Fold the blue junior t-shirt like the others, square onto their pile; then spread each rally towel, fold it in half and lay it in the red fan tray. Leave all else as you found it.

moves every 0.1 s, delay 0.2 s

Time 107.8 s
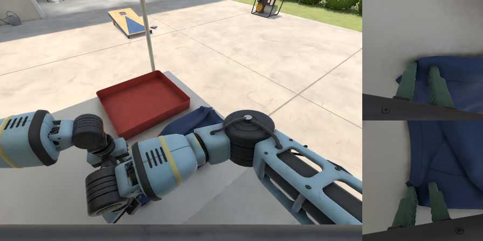C550 R465633275499599510564493576019e538568293 L447633303510599496594492534020e376559271 E500550

L500503500
hold
R501503501499501500496 L500503499500500500495
hold
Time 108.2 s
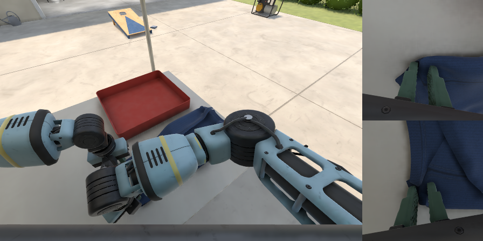C550 R465633275499599511564492576016e538567293 L447633303509600496594493534017e376559271 E500550

R501502500500500500500 L500503499
hold
R501503501500500500497 L500503499499500500497
R501503501499500500497
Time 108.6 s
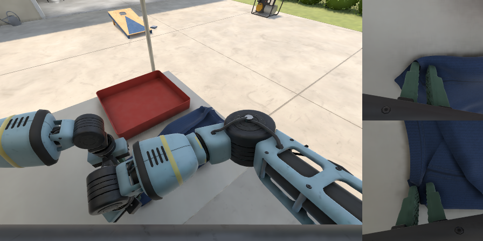C550 R465633275499599510565493576012e539568293 L448633303509600497594492534012e376559271 E500550

L500503500
R501503501500500499500
R501503501500500499497 L500503500499500500497
hold
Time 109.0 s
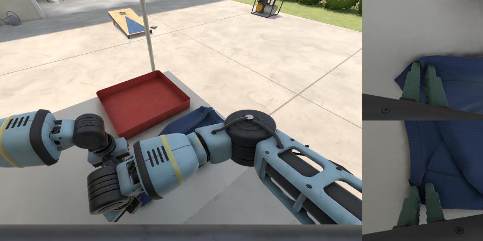C550 R465633276499599510565493576010e539568293 L448633303509599497594492534010e376559272 E500550

L500503500
hold
R501502501500500500497 L500503500500500500497
hold
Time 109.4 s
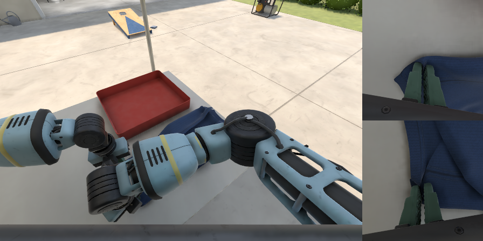C550 R466633276500599510565493576007e539567293 L448633303510599496594492534006e376559272 E500550

R501503502 L501503499
R502503502
hold
R501503501500500500490 L500503500
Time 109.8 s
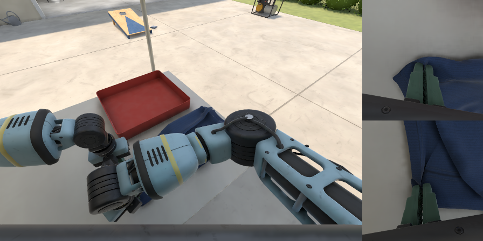C550 R466633276499599510564493576003e539567293 L448633303510599496594492534003e376559272 E500550

R501503501
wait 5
R502500502 L501500500499500501500
R502498502500501500500 L501498500
R503494502 L502494501499499501500
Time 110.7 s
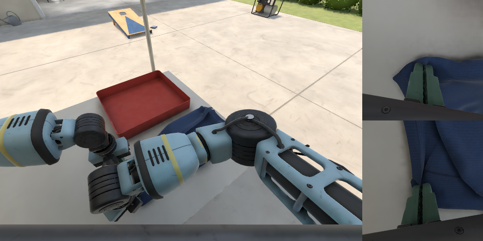C550 R466633276499599510564493576003e539567293 L448633303510599496594492534003e376559272 E500550

R503489502499501501500 L503489502499499501500
R504484503 L505484503499499502500
R505480503499501502500 L505481504498499502500
R506477504498501503500 L506477504498499503500
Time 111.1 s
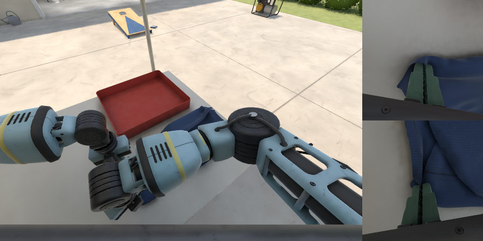C550 R467630277499600510565494575003e541566294 L449630303508600495593494535002e378558273 E500550

R507476505497501503500 L506476504498499503500
R507475505497502503500 L506475504497498503500
R506475505498502503500 L506475505497498504500
R507475505498502503500e514488505 L506475505497498504500
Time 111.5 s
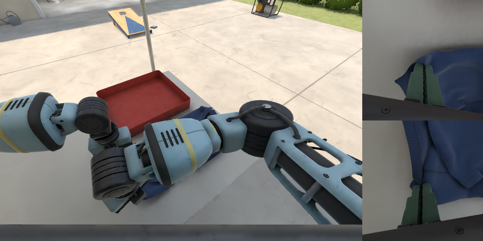C550 R469621278495600507567498574003e546563297 L451621305504600493593499537002e380554277 E500550

R507475505497502503500e515488505 L507475505498498504500
R508476505497502504500e515490504 L508475506498497504500
R509476506497503503500 L508476506497497504500
R509476506497503503500 L508476506497498503500
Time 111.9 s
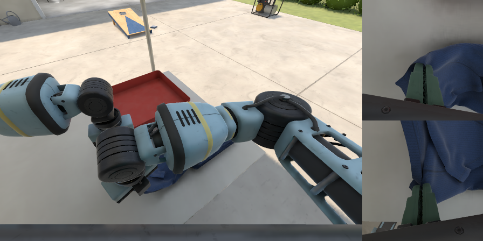C550 R472610281490599504569504572003e552558299 L454610308499599489592505540002e385550282 E500550

R509476507497502503500 L508476506498498503500e514485511
R509477507497502503500 L509477506498498504500e515484511
R510477507497502503500 L510477506498498504500
R511478508497503504500 L511478507498497504500
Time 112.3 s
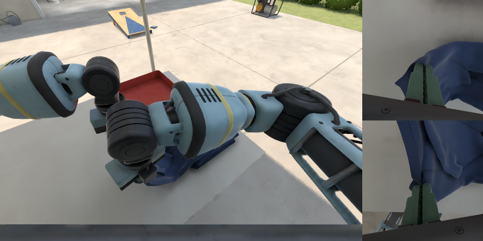C550 R476599283485599500571511569003e559555300 L458599310495599485590511543002e391544286 E500550

R512480508497503504500 L511480508498497504500
R513480508497503503500 L513480509498497505500
R514481510497503503500 L514481509498497505500e525481511
R514483510497503503500 L514483510498497504500e523475508
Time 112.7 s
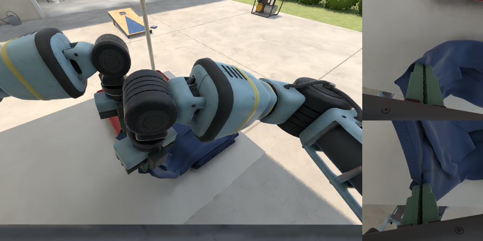C550 R481590286480598497573518566003e566552301 L462590313489598482587518546002e398539291 E500550

R514485509497503503500 L513485510498497503500e522475506
R511488508497502502500 L512488508499498503500e520482505
R509491506498501502500 L509491506499498502500e516488504
R506494504498501501500 L506494505e510491502
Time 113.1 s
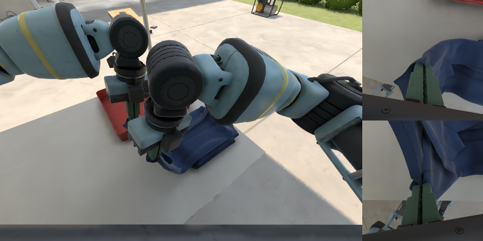C550 R487582290475597493575524561003e574551300 L468582317484596478584525549002e408529295 E500550

R504497503 L504496503500499501500e507496502
R502498502
hold
hold
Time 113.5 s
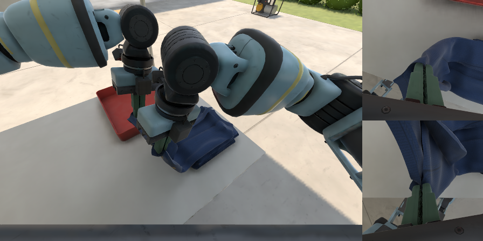C550 R490579293473596491576527560003e578550300 L471579319482596477582527550002e413525296 E500550

hold
hold
hold
hold
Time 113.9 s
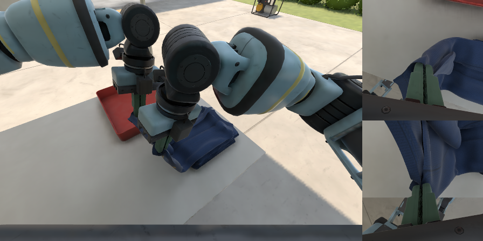C550 R490579293473596491576527560003e578550300 L471579319482596477582527550002e414525296 E500550

hold
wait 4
B501498500
B504494500
L501500501 B508488500
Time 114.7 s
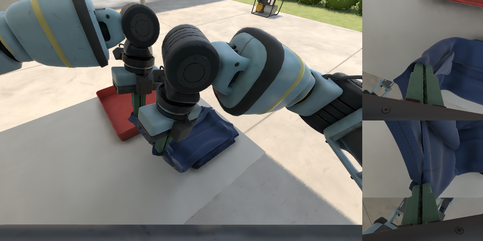C550 R490579293473596491576527560003e578550300 L471579319482596477582527550002e413525296 E500550

B512482500
B516477500
B518472501
B521469501
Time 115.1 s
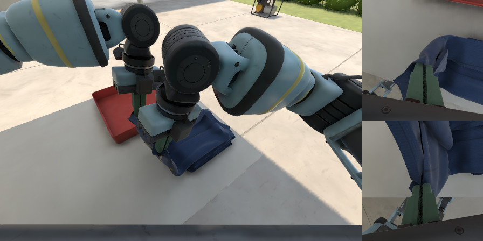C550 R490579293473596491576526560003e577550299 L472579320482596477582527550002e413526295 E500550

B522466501
B523465500
B523465500
B523466500
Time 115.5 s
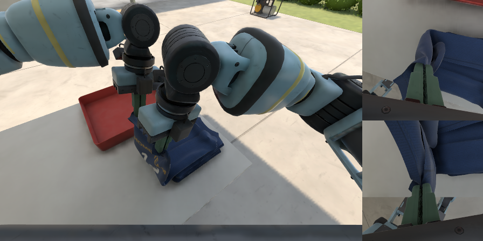C550 R490579293473596491576527560003e576550298 L472579320482596477582527550002e412525295 E500550

B522468501
B519471501
B516475500
B513481500
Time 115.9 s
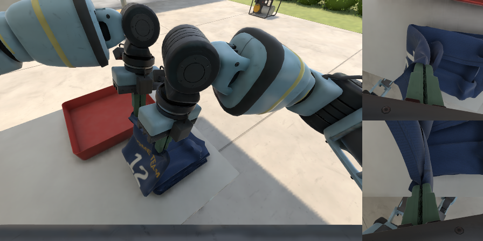C550 R490579293473596491576527560003e576550298 L471579320482596477582528550002e412525295 E500550

B509487500
B505492500
hold
hold
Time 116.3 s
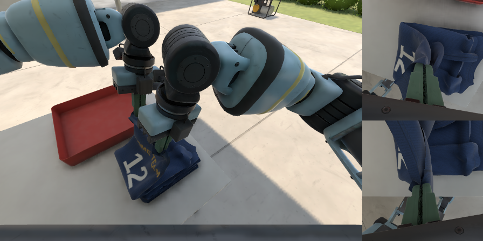C550 R490579293473596491576527560003e577550299 L471579320482596477582528550002e413525295 E500550

hold
R499500500
hold
hold
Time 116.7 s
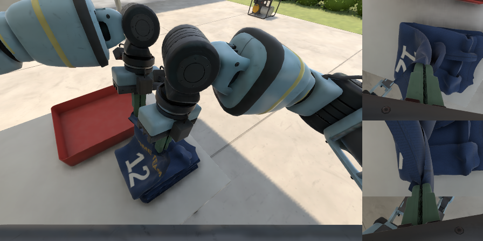C550 R490579293473596491576527560003e578550300 L471579320482596477582527550002e414526296 E500550

hold
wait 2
R501501501 L501501501
R503502502499501501500 L503502502500500501500
R505504504498501502500 L505504504499499502500
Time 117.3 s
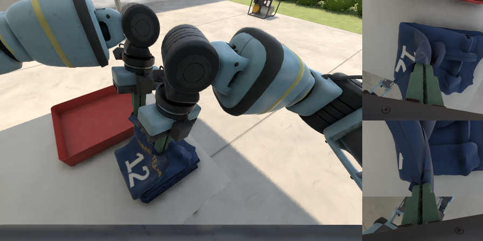C550 R490579293473596491576527560003e578550300 L471579320482596477582527550002e414525296 E500550

R507506505498501502500 L506506505499499503500
R508508507498502502500 L508508507499498503500e517497505
R510510508497502503500 L509510509498498504500e521494504
R511512508496502504500 L510510509498498504500e523497505
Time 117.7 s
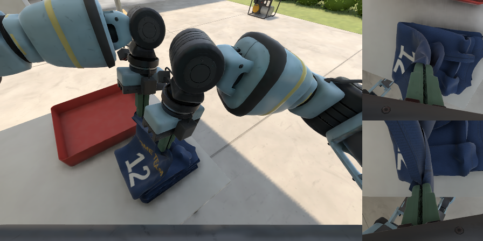C550 R492581294471595490576529558003e581552299 L473581321480595476581530551002e417526297 E500550

R511512509496502504500 L511512509499498504500
R510512508497503504500 L511512509499498504500
R509512508497503504500 L510513508498498505500
R510513508496502503500 L509514508498498505500
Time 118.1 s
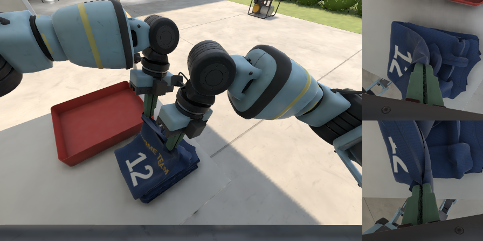C550 R496585298466593486576536554003e588558296 L477585325475593473577536552002e426526299 E500550

R510514507496502503500 L509514508499498504500
R508515507497502503500 L509514507499498504500
R508515507497502503500 L508515506499498505500
R508516506496502503500 L508516506499499505500
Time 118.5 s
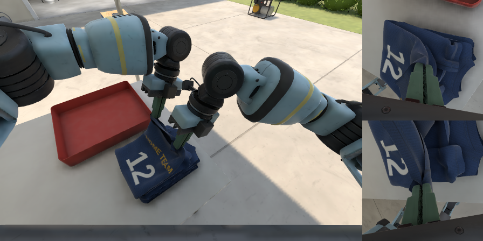C550 R500590301462591483576542550003e594563293 L481590328470591470573542553002e436530301 E500550

R509516506496502503500 L508516507499499504500
R508516505496502503500 L508516506498498504500
R507516506497502503500 L507516506498498504500
R507516506497502503500 L507516506499498504500
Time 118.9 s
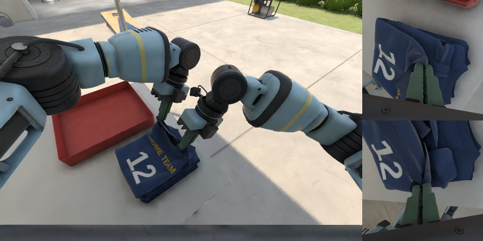C550 R504597303457588479575548545003e598568290 L485597331465588467569548554002e446536301 E500550

R507515505497502503500 L506515505499498504500
R506512504497501502500 L505513505500499504500
R504510503498501501500 L504511504500499503500
R503507502498501501500 L503507502500499502500
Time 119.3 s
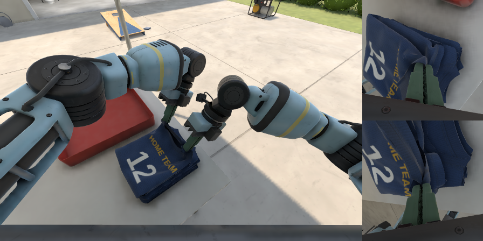C550 R507605306452584476574554540003e602573286 L488604333461584463564554555002e457543300 E500550

R502505501 L502505501
hold
hold
hold
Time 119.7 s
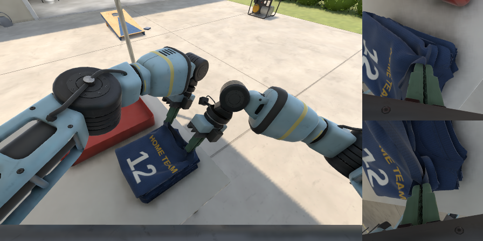C550 R509608307450583474574556538003e603575285 L490608334458583463561556556002e463547298 E500550

hold
hold
R501501501500500500510 L501501501500500500510
R502502501501500499515 L502501502500500499515
R504503502502500498500 L504502502501500498500
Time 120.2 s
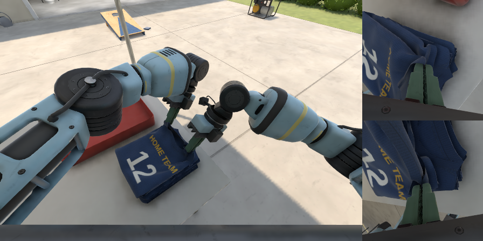C550 R509608307450583474574556538003e603575285 L490608335458583463562556556003e463547298 E500550

R505502504503500496507 L505503503503500496508
R506502505503500495500 L506503505504500495500
R507501506504500494500 L508501506504500494500
R509500506505500494500e503489503 L510499507504500493500
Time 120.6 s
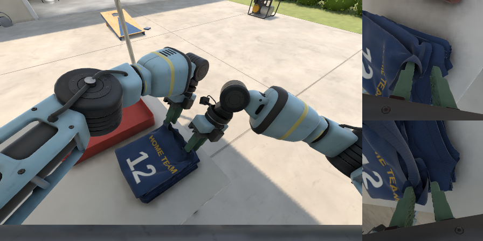C550 R511609308454586477576552539025e603574285 L491609336462586465564552557025e463547298 E500550

R510498506505500494503 L510497507504500493500
R509497506505500494500 L509497506504501493500e495492502
R508496506505499494500 L507497505504501493503e492491503
R505495504505499495500 L504496504503501494500
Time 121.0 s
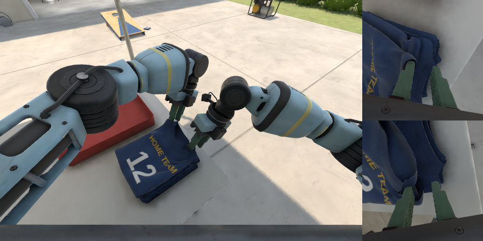C550 R515609311461591483580542543028e604570286 L496609339470591470568542560025e461545299 E500550

R503495502504499495500 L503495502503501494500
R502493500504499495500 L502493501503501495500
R501492500504499495500 L501490501503501495500
R501490500503499496500 L501489500502501495500
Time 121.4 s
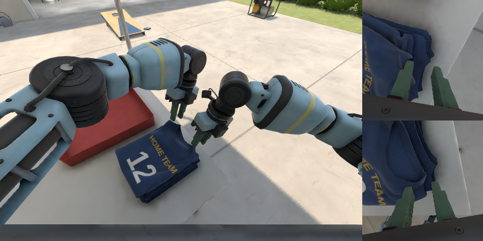C550 R517607312469594489582533546028e604567288 L497607340478594475573532560028e456542300 E500550

R501488500503499496500 L501488500502501495500
R501486499503499496500 L500487500503501496500
R500486499503499496500 L499486500503501496500
R500487499503499496500 L500487500502501496500
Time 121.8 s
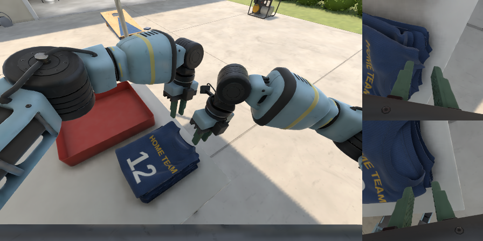C550 R517603312474596493583526549028e602564289 L498603340484596479576526560028e450539301 E500550

R500489499502499497500 L500488500501500497500
R501492499 L500492499501500498500
R500494500501500499500 L500495500501500498500
Le498496500
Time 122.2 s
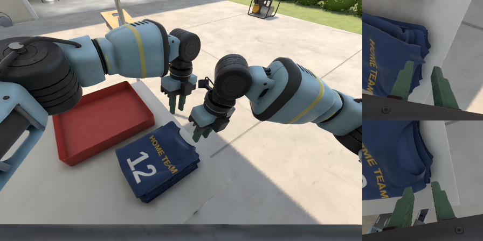C550 R517598312480598496584519551028e600560291 L498597340489598482577520560028e445535301 E500550

L500499500
hold
hold
R502500500500498500500 L498500499
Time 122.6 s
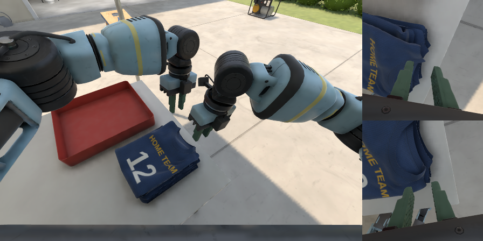C550 R517596312481598497584518551028e600559292 L498596340491598483578518560028e443533301 E500550

R503499499501496499500 L496499499501499500500
R506498499501494499500 L494496498501498500500
R508497498501492498504 L491494496502497499503
R512496498501489497500 L487493494503496499500
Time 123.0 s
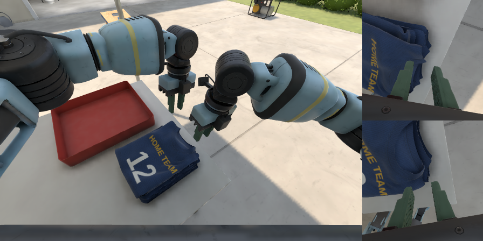C550 R518595312481598497583517554028e600558292 L497595340491598484577517561028e442533301 E500550

R515495497502487497500 L482492494503495499504
R518495497502485496500 L478492492503494498500
R521495497502484496503 L476492491504494498500e465487493
R522495496502483496500 L473491491504494499500
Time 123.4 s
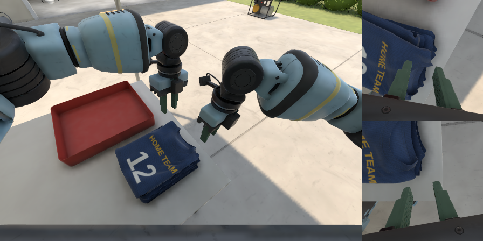C550 R524593310486599497572513568032e603557291 L490592337493599488573513567033e433530301 E500550

R523494496502483496500e514491493 L472492490503493499504
R524494496502483496500e514490492 L470493489503493498500
R524495497502484496504 L468493489504494498500
R525495496502484496500 L467494489504494499500
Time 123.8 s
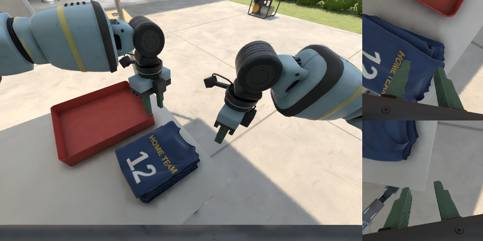C550 R532591309492600497556507583035e608554288 L480589334496600492567508574037e418525297 E500550

R526494496502484496500 L467494489503494499503
R527494496502487496500e519488487 L466495488502492499500
R527495496502490497500e522483484 L464496487502490499500
R528494495501493499500e522487481 L461497486501488500500
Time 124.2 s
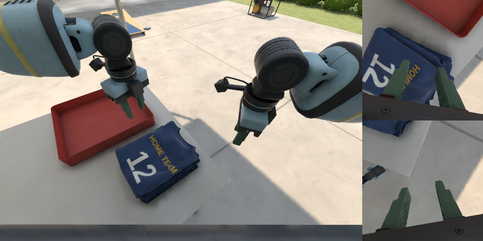C550 R544589307498600499532501595039e615551284 L464586328500600499559501581040e401524290 E500550

R530494495500496500500e523494478 L458496485500487500500
R532495495499498500500 L455496484499486500500
R532495495499498500500 L453498484499486500500
R532495494500497500500 L454498484500487500500e468505465
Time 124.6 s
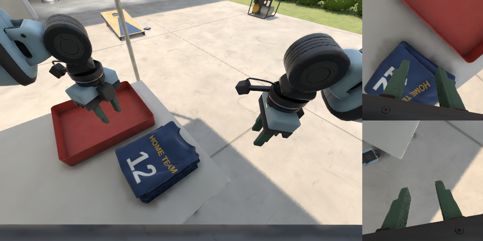C550 R557586305500600501523500597039e625546275 L447584322500600500543499590040e386524280 E500550

R531495495 L456498485500488501500e473506467
R527496496500498499500 L462498487500490501500e479505471
R521497497 L469500489499492500500
R515498498 L479499493499495500500
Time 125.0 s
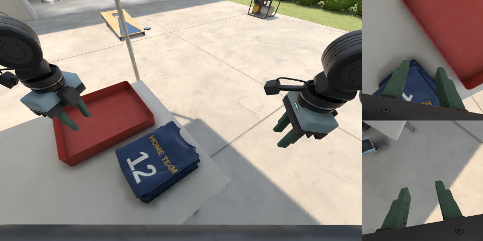C550 R571584303499600500520500598039e634545264 L428583316500600501525499597040e372526265 E500550

R510499498500499500500 L486500496499497500500
L493500498500498501500
hold
L500500500500500500500
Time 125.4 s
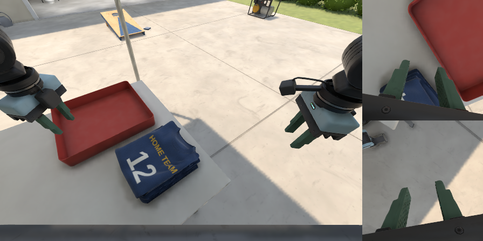C550 R576583302500600500518500598039e638545258 L419583313500600500518500598040e366528257 E500550

hold
hold
B500501500
B499503501
B498505502
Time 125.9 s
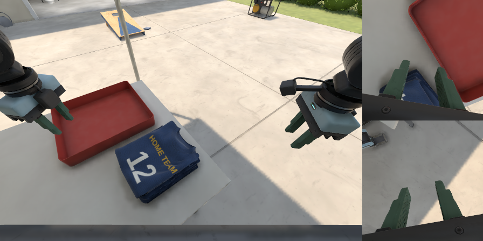C550 R576583302500600500518500598039e638545258 L419583313500600500518500598040e366529257 E500550

B497507504
B497509505
R500500500 B497511505
B496512505
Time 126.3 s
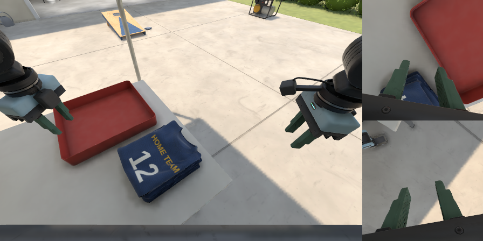C550 R576583302500600500518500598039e638545258 L419583313500600500518500598040e366529257 E500550

B495514507
B494516508
B494518509
B493520509
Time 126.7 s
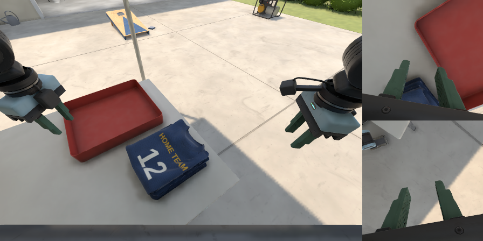C550 R576583302500600500518500598039e637545258 L419583313500600500518500598040e365528256 E500550

B493522510
B492523511
B492525512
B491526512
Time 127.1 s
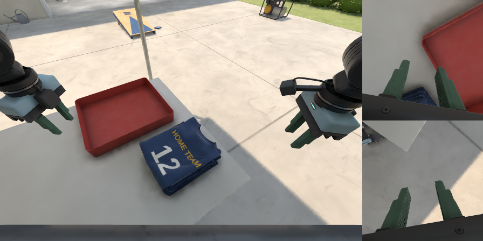C550 R576583302500600500518500598039e638545258 L419583313500600500518500598040e366529257 E500550

B490528513
B490529514
B489530515
B489532515
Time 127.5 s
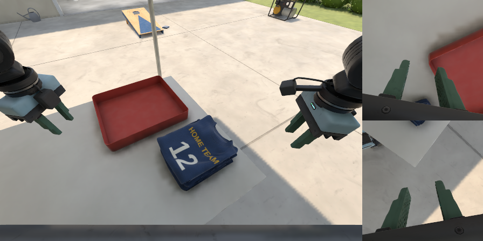C550 R576583302500600500518500598039e638545258 L419583313500600500518500598040e366528257 E500550

B489533515
B488534516
B487535517
B487536517
